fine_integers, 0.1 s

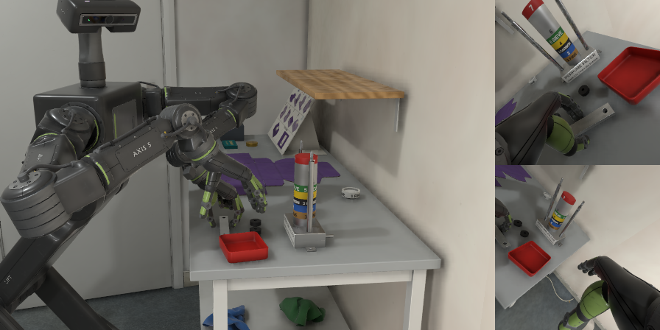R 411 -241 174, 1 1 -100, 85 52 1, 96, tips 15 -12 123, 21 106 124, 4 106 125, -13 107 122, -28 104 102. L 338 61 22, 2 0 -100, -97 -26 -2, 37, tips 16 -18 125, 24 -71 126, 6 -71 125, -10 -41 62, -22 -40 56. Base. Camera 598 -1274 558, -14 95 -27, 99 15 0
41124,-24136,17366,15360,27377,157,9600,1503,-1206,12306,2110,10566,12424,396,10634,12532,-1254,10671,12162,-2816,10439,10221,33774,6124,2211,-24792,19048,-250,3744,1600,-1850,12454,2369,-7078,12574,637,-7110,12539,-1028,-4122,6228,-2212,-3959,5631,0,0,0

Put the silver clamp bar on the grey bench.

41098,-24129,17394,15359,27374,157,9600,1492,-1200,12307,2112,10562,12425,393,10631,12533,-1256,10666,12164,-2816,10434,10224,34342,5897,4071,-24777,19031,-254,6807,1546,-377,12455,2371,-8785,12573,637,-8799,12539,-1029,-4088,6415,-2175,-3962,5797,18,-3,-1
